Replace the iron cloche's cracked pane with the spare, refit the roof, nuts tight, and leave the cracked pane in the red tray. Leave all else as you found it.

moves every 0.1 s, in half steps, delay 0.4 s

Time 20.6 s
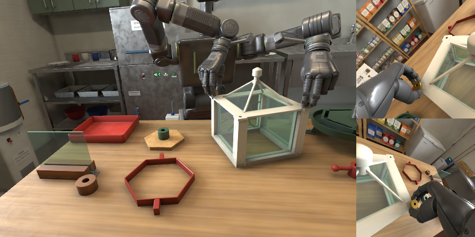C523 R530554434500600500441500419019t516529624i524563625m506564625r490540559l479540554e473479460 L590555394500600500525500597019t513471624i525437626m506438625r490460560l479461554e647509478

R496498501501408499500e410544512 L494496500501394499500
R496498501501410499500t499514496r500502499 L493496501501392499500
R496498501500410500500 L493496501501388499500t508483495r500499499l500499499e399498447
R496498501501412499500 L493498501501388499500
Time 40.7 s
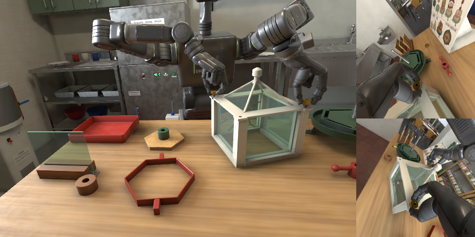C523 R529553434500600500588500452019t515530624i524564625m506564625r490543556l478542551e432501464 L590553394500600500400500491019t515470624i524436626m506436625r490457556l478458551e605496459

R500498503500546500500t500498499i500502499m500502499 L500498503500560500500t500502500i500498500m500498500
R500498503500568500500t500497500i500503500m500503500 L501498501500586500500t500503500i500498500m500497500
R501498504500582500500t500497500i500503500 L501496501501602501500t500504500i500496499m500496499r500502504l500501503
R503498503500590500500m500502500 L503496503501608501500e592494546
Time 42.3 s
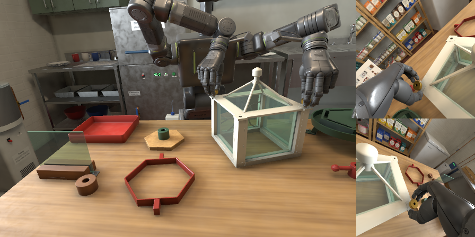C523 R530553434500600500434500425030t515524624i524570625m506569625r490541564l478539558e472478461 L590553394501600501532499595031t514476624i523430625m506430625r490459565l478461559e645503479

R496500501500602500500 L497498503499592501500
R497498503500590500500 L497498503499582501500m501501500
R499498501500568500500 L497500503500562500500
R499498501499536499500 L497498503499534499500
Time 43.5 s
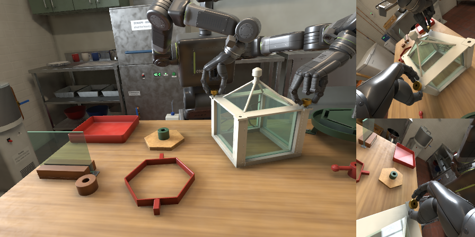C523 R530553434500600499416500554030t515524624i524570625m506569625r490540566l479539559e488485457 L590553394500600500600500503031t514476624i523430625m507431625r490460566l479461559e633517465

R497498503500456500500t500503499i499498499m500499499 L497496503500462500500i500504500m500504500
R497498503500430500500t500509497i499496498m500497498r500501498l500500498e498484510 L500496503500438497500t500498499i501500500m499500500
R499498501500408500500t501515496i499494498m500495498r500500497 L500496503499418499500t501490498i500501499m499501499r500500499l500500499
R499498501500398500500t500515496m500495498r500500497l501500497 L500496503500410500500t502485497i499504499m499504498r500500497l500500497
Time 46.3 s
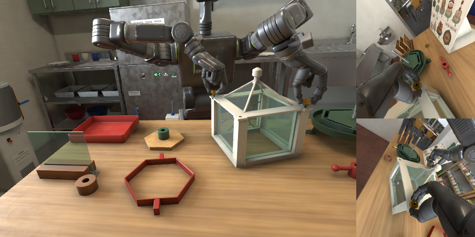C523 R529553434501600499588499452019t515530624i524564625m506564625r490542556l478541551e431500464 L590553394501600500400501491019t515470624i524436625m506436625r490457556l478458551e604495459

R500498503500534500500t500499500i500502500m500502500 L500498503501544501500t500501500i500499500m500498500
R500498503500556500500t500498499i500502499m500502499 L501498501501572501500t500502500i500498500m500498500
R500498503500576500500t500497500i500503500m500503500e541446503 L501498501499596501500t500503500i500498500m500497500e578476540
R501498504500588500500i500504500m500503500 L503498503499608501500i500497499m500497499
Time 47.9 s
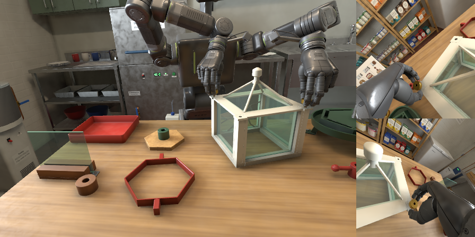C523 R530553434500600500441500419031t515524624i524570626m507570626r490541563l479539557e470478462 L590553394500600501524499597030t515476624i524431625m506431625r490460563l479461558e645501480

R499498501500606500500 L496498501499594501500
R499498501501596499500 L497498503499588501500
R496500501500582500500 L497498503499576501500e438512451
R497498503500552500500 L496496504500548500500
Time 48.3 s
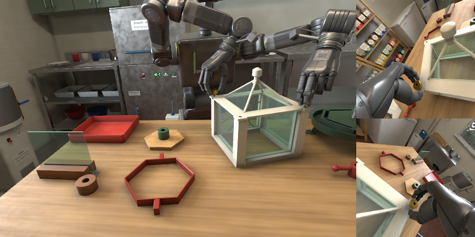C523 R530553434500600500404500470031t515524624i524570626m507570626r490541565l478539558e484480460 L591553394500600501570499571030t515476624i524431625m506431625r490460565l478460559e645510476

R497498503500522500500 L497496503499520499500
L500496503499504499500
hold
hold
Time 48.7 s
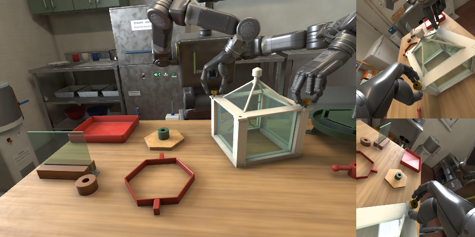C523 R530553434500600500410500544031t515524624i524570626m507570626r490541566l478539560e488485457 L590554394499600500599501513030t515476624i524431625m506431625r490460566l479461560e635516466

R497498500499498499500t500504501i500495500m500494500 L496498501500496500500t500495500i500505500m500505500
R497498503499494499500 L497498503500494500500
R497498503500492500500t500504500i500494500m500494499 L498498504499494499500i500505500m500505500
R498498504500490500500t500506500i500494500m500495500 L500496503499490499500t500501500i500505500m500505500
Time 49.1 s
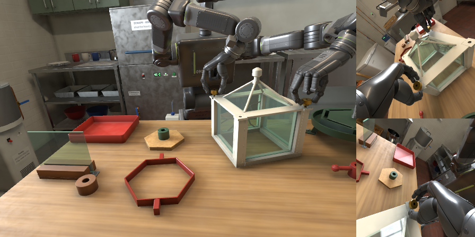C523 R530553434500600500415500553031t515524624i524570626m507570626r490541566l478539560e488485457 L590553394500600500600500503030t515476624i524431625m506431625r490460566l479461560e633515465

R499498501500476500500t500505499i500498500m500497499 L499496501500478500500t501496499i500502499m500502499l500500499
R499498501500456500500t500511497i499496498m499495498r500500498l500500498 L499498501500460500500t502489497i499504498m500504498r500499498l500500497
R499498501500430500500t501517494i499494497m499493496r500500497l501500497 L500498503501438499500t502484496i499506498m500506497r500500497
R497498503500408500500i499493498 L500496503500418500500r500500497l501500497e549476547
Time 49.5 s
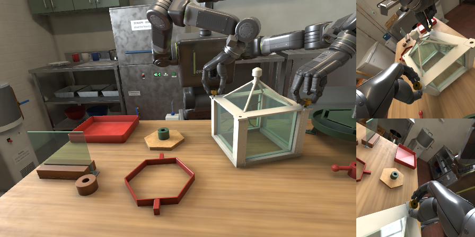C523 R530553434500600500414500551023t515527625i524566626m507565626r490541566l478539560e488485457 L590553394500600500600500506023t515473624i524435625m506435625r490460566l479461560e634515465

R497496503500396500500i499491498m500491497r500500497l501501497 L497496503500410500500i499508498r500500497l501499498
R497496503500392500500t500515496m500492497r500500497 L497496503500408500500m500507497r500500497l501499498
R497496503499392499500l500500498 L497496503500410500500t501487496r500500497l500500498e512448533
R497496503499394499500r500500497l500500498e436486510 L497496503500410500500r500500497l500500498
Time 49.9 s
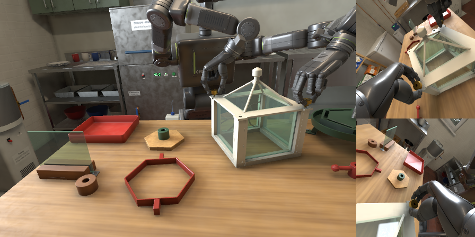C523 R530553434500600500403500524019t516529624i524564625m506563625r490541564l479539558e487484458 L590553394500600500595500531020t515471624i524436625m506437625r490460564l479460558e640515470

R497498503500396500500 L497496503500410500500
R497496503500398500500t500516495r500501497l500501498 L497496503500410500500t502486496r500499497l500499498
R499498501500396500500 L497496503500404500500
R497498503500398500500e401520508 L496496501500398500500
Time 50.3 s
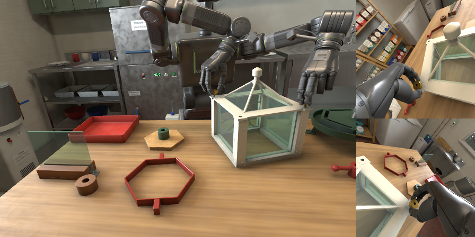C523 R530553434500600500411500454019t516529624i524564626m506563625r490540561l479540555e479480459 L590553394500600501560499580019t515470624i524436625m506437625r490460561l479460555e646507478

R497496503500402500500r500501498l500501498 L496496501499396499500r500499499l500499499
R497496503499406499500 L499496501499396499500e417466457
R499498501499408499500 L499496501500394500500
R499498501500408500500 L499496501500392500500t503486496i498507498r499499499l500500499e401488450
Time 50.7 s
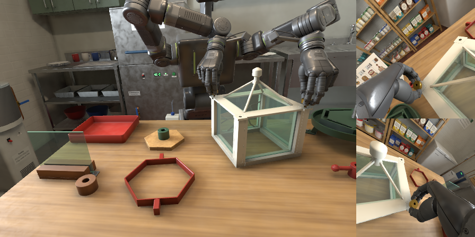C523 R530553434500600500464500407019t516529624i524564626m506563625r490541558l479541553e463481461 L590553394500600501502499600019t514470624i524437625m506436625r490459557l479459552e641495479

R499498501500410500500e432548512 L497498503503388500500
R499498501500414500500 L497498503503390500500
R499498501501422499500 L497498503501400501500
R500498503501434499500 L497498503500414500500
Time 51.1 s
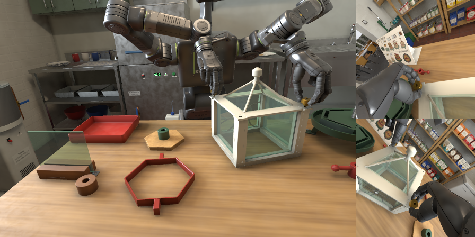C523 R530553434500600500521500402019t516530624i524564626m506563625r490542556l478542551e445488463 L590553394500600500444500583019t514471624i524437625m506437625r490458557l478458551e627489472

R500496503501458499500 L497498503500446500500
L497498503501476501500
hold
Rt499515496i498491497r499501500
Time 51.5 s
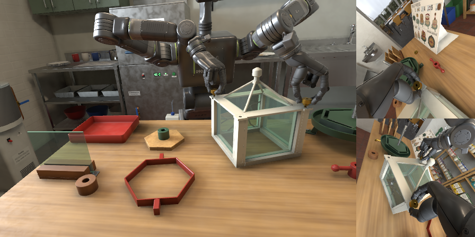C523 R529553434500600499577500437019t516530624i524564626m506563625r490542556l478542551e433497464 L590553394500600500401500515019t514471624i524437625m506437625r490458556l478458551e609491463

hold
Rt500508498i499495499m500495499 Lt502492498i499504499m500504499
R499498501500504500500t501501500i501500500m500499500r501499500 L498498504500504500500t500499500i500501500m500501500
R499498501500512500500t501499500i501501500m500501500 L498498504500514500500t500501500i500499500m500499500e503492503
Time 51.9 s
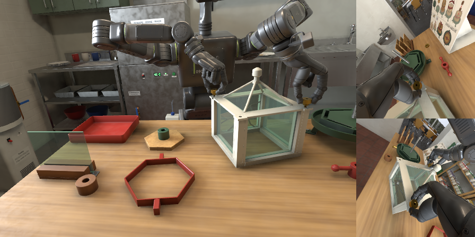C523 R529553434501600499588499452019t516530624i524564626m506563625r490542556l478542551e431501464 L590553394501600500400501491019t514471624i524437625m506436625r490458556l478458551e604494460

R500498503500524500500t501499500i500502500m500501500 L500498503500532500500t500502500i500499500m500499500
R500498503501544501500t500498500i499502500m500502500e518464505 L500498503500556500500t500502500i500499500m500498500
R500498503501566501500t500497500i499502500m500502500 L501498501500584500500t500503500i500498500m500498500
R501498501499582501500t500496500i500505500m500505499r500499502l500500502 L501496501501602501500t500503500i500497499m500497499e582476544
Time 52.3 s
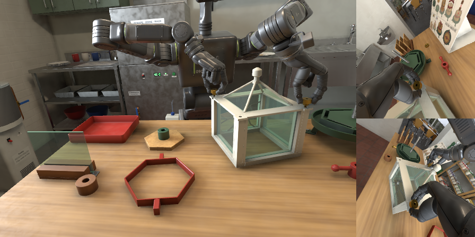C523 R529553434501600500587499451020t515529624i524564626m506564626r490542556l478542551e431501464 L590553394500600500400500492020t514471624i524436625m506436625r490458556l478458551e604494460

R503498503499588501500i500504499m500503499r499499506l500499503 L503498503501608501500
R501498501500592500500i500502500r499499505l501498506 L503498503499608501500t500502500i500498500m500498500r500502503l500501501
R501498501500592500500l500499503 L501498501499606501500t501501500r500502506l501502505e592516546
R501498501500594500500i500499500r500500502 L501496501499604501500r500501505l501502504
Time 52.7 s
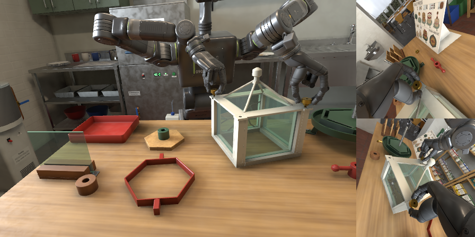C523 R529553434500600501570500429025t515527625i524568626m506567626r491542556l478542551e434495465 L590553394501600500404501528025t514473624i524433626m506433625r490458556l478458551e611490464

R501496501500598500500r500500502l500500502e602460492 L501496501500604500500r500500503l500500504
R500498503500602500500r500500502 L501498501500602500500r500500502l500501504
R500498503500602500500r500500502 L501498501499596501500r500500502l501501504e552548520
R500498503500604500500r500500502l500500502 L501498501500592503500r500500502
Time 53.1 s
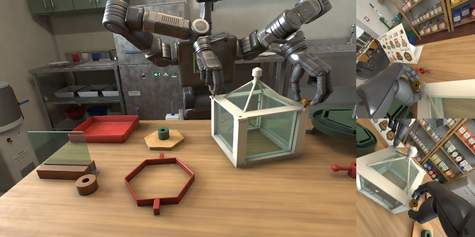C523 R529553434500600500524500403031t515524625i524571626m506570625r490540561l479540555e448485463 L590553394500600500440500580030t514476624i524430625m506431625r490459557l478459551e629489473

R499498501500606500500r500500502e587500493 L500498500501590501500r500500502
R499498501500608500500 L499498499500590500500r500500502l500500501
R499500501500606500500r500500501 L499498501499588501500r500500502
R499500501500606500500l501499501 L499498501499590501500
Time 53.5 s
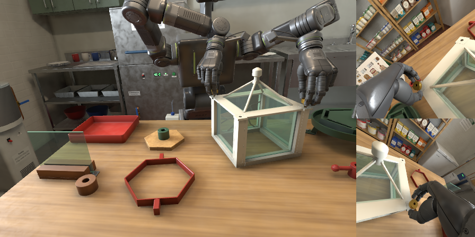C523 R530553434500600500450500413031t515524625i524570625m506570625r490540564l478540557e467479461 L590553394501600500515500599031t515476624i524430625m506430625r490460563l478461558e643498480

R499498501500606500500e541522489 L497498503500594500500e462538453
R497498503500602500500 L496498501500592500500
R497498503500592500500 L497496503499584501500
R497498503501572499500 L496498504499566501500
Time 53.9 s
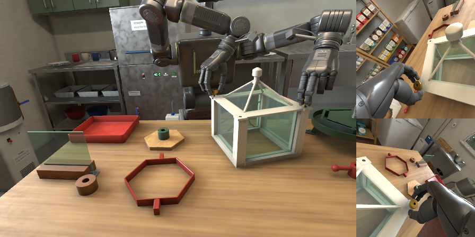C523 R530553434500600500405500469031t515524625i524570625m506570625r490540566l478540559e482480460 L590553394500600501569499572031t515476624i524430625m506430625r490460565l479461560e646508477

R497498500500538500500 L497498503499536499500
R499498501499512499500 L497498503499512499500
hold
hold
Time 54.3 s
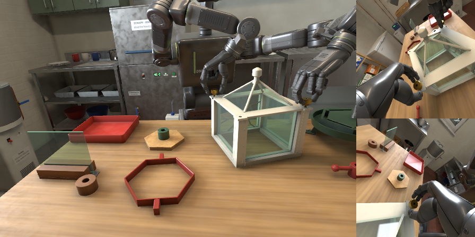C523 R530553434500600500408500538031t515524625i524570625m506570625r490540566l479539560e488485457 L590553394500600501598500519031t515476624i524430625m506430625r490460566l478461560e637515468

R496498501500496500500t500502500i500498500m500499500 L499498501500498500500t500499500i500502500m500501500
R496498501500494500500t500505500i500495500m500495500 L499498501501494499500t500496500i500505500m500505500
R497498503500492500500t500505500i500495500 L499498501501492499500
R499498501500490500500t500505500i500495500m500495500 L497496503499490499500t500496500i500505500m500505500
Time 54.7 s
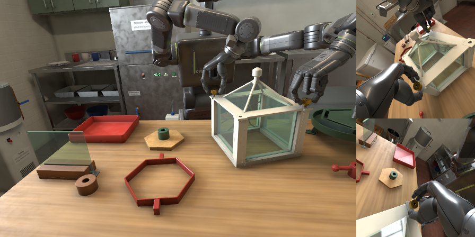C523 R530553434500600500415500553031t515524625i524570625m506570625r490540566l479539560e488486456 L590553394500600500600500503031t515476624i524430625m506430625r490460566l478461560e633516465

R499498501500476500500t499500500i500495500m500495500e505494506 L497496503499478499500t500497500i500505500m500505500e519490515
R497498503500456500500t500505498i499498499m500499499l500500499 L500496503500462500500i499501500m500501500
R498498504500428500500t500511497i499496498m500497498r500500497l500500498 L500496503500438500500t501491498i499503499m500503499r500500498l501499498
R499498501500408500500t501516496i499494498m500496498l501500497 L500496503500418500500t503485496i498506498m499506497r500500497e551478549
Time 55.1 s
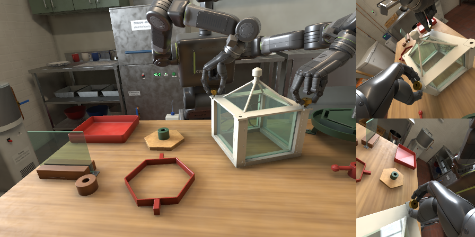C523 R530553434500600500414500551023t515527625i524566625m506566625r490540566l479539560e487486456 L590553394500600501600500506024t515473624i524434625m506434625r490460566l478461560e633516465

R497496503500396500500m500495498r500500497 L499496501499408499500t503484495i499508497m499508496l501500497
R497496503499394499500t500515496i499493498m500494498r500500497l501501497e460476513 L497496503500408500500t502484495i498510497m499510496r500500497l501500497e528454542
R496498501500394500500t500515495i498492497r500500497 L497496503499410501500m500509497r500500497
R496496501500394500500r500500497l500500498 L497496503499412501500r500500497l500500498
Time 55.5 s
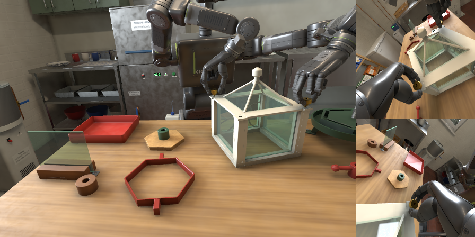C523 R530553434500600500403500524021t516528624i524564625m506564625r490540565l479539559e487484458 L590553394500600501595499531021t514472624i524436626m507436626r490460565l479461559e640514470

R497496503500396500500r500500497l500500498 L499496501500412500500i499510497r500500497l500500498
R497496503499396499500i499493498l500500498e416502507 L499496501501408499500e466440499
R496496501499398499500i499492498r500501497l500501498 L497496503501404499500r500499497l500499498
R496496501500398500500 L497496503500398500500e436446475
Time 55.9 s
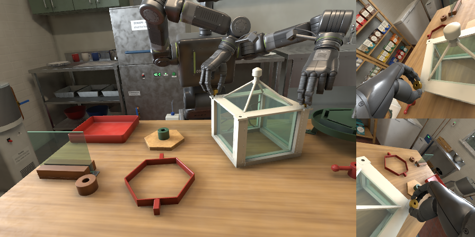C523 R530553434500600500411500454019t516530624i524564625m506564625r490540561l479540555e480479460 L590553394500600500559500581019t515470624i524436625m506436625r490460561l479460556e646505479

R497498500500402500500 L497496500499396499500
R499498501500406500500r499501499l500501499e405538509 L499496501499396499500r500499499l500499498e417464460
R499496501499410499500 L499496501500396500500e417488452
R499496501501410499500 L499496501500392500500
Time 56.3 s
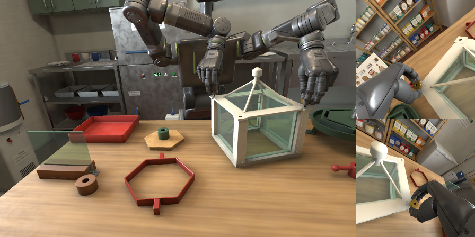C523 R530553434500600500464500407019t516530624i523564625m506564625r490540558l479540553e463480461 L590553394500600501502499600019t515470624i525436625m506436625r490460558l479460553e641494479

R499498501501410499500r500502499l500501499 L497498503500390500500r499499499l500499500
R499498501501412499500 L497496503500392500500
R499496501500420497500e457546504 L497496503500400500500
R500496500500434497500 L497496503500414500500
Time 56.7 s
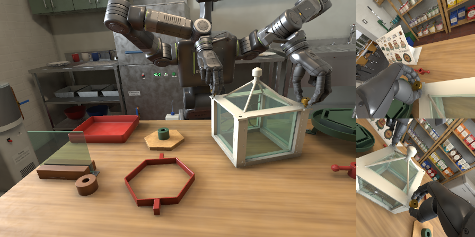C523 R530553434499600500521500402019t516530624i524564625m506564625r490541557l478541552e445487463 L590553394500600500444500583019t515471624i524437625m506437625r490459557l478459552e626488472

R500492500501460499500 L498494504500446500500
R500490500 L498490504
R500490503500496500500
R500490503 L500490503
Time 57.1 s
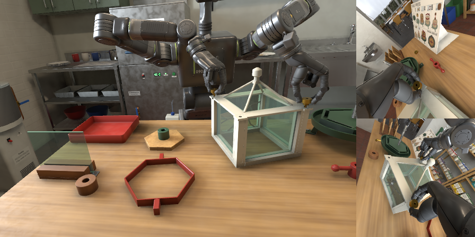C523 R529553434500600499578500437019t516530624i524564625m506564625r490543556l478542551e433497464 L590553394500600500401500515019t514471624i524437625m506437625r489458556l478458551e609491463

hold
hold
R500496503500502500500t499508498i499495499m500496498 L498496504500502500500t501491498i499505499m500505498
R500500503500508500500t500501500i500499500m500499500 L498498504500508500500t500499500i500501500m500501500
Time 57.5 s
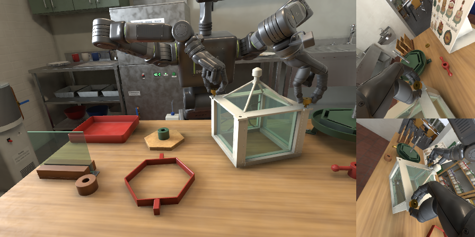C523 R529552434500600500588500452019t516530624i524565625m506564625r490543556l478542551e431500464 L590553394501600500400501491019t515471624i524437625m506437625r489458556l478458551e604494460

R500500503500520500500t500499500i500501500m500501500 L500500503500526500500t500501500i500499500m500499500
R500500503500534500500t500499500i500502500m500502500 L499500501500546500500t500502500i500499500m500499500
R500500503500556500500t500498500i500502500m500502500 L501500501500572500500t500502500i500498500m500498500e554476529
R501502501501576501500t500497500i500503500m500503500 L501500501500594503500t500503500i500498500m500497500
R503500503500588500500i500503500m500503500 L501498501500608503500i500496499m500496499e590482547
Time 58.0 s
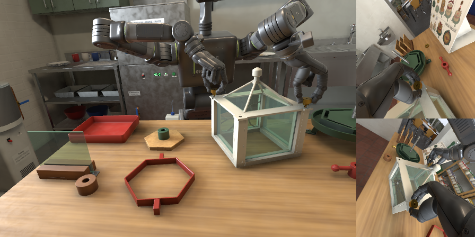C523 R529552434500600500587500450020t516529624i524565626m506564625r490543556l478542551e432500464 L590553394501600500400501493020t515471624i525436626m506436626r489458556l478458551e604494460

R503500503500592500500t500498500r500499501l500500501 L501498501500610500500i500497499m500497499
R501498501500592500500t500498500i500501500r500498504l500498503e582446492 L503498503500608500500t500501500i499498500r500500503l501502503
R500498503500592500500r500499503l501497504 L503498503499604501500t500501500r500501504l500501503
R500496503500596500500r500499506l501499503 L501498501499604501500r501502507l500501504e581532542
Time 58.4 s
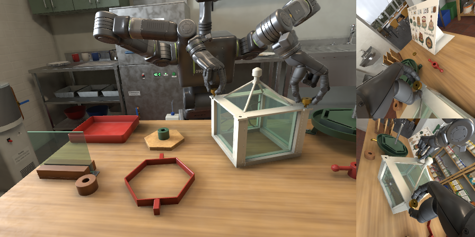C523 R529552434500600500564500423025t516527624i524568626m506567625r490543556l478542551e436493464 L590553394500600500407500538025t515473624i525433626m506433626r489458556l478458551e615490465

R501498501500602500500l501498503 L500498503500604500500r500500504
R500498500500604500500r500500502l501498503e604476494 L500496503500600500500r500500504l501502504
R499498501500604500500r500500502l501499503 L501498501500594503500r500500502
R499498501500604500500r500500502 L500498500500590503500r500500502l501501503
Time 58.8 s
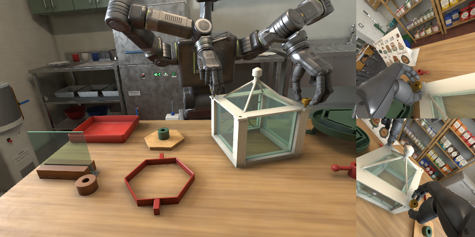C523 R529553434500600500507500400030t515525624i524570626m506569625r490541559l478540553e451483463 L590553394500600501457500590030t515475624i524430625m506430625r490458559l478459553e633492474

R497498503500606500500e578506493 L500498500499588501500r500500502
R497498503500608500500r500500502l500500501 L499498501500590500500
R499498501501608499500l500500501 L499498501500592500500r500501501l500500501e484542468
R499500501501606499500r500499501 L496498501500594500500
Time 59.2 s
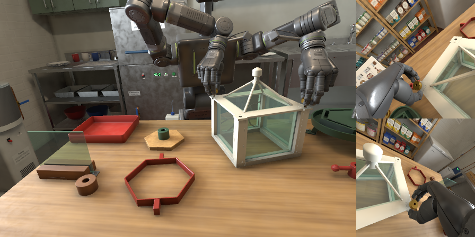C523 R530553434500600499441500419030t515524624i524570626m506569625r490541563l479538557e470478461 L590553394500600500524499597030t515476624i524430626m506430625r490459564l478461558e644500480

R499498501500604500500l500501501e533522488 L496498501499594501500
R497498503500596500500 L497498503499588501500
R497498503500584500500 L497496503499576501500
R497498503500552500500 L497498503499548499500
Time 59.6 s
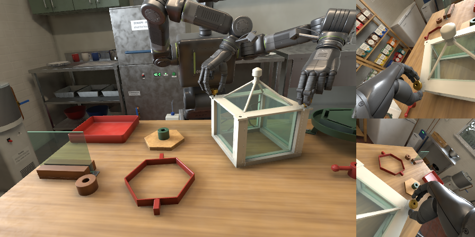C523 R530552434500600500402500480030t515524624i524570626m506569625r490541565l479538559e484481460 L591553394500600501575499566030t515476624i524430626m506430625r490459566l479461559e645510476

R497498503500522500500 L497498503
hold
R500498503 L498496504500500500500
hold
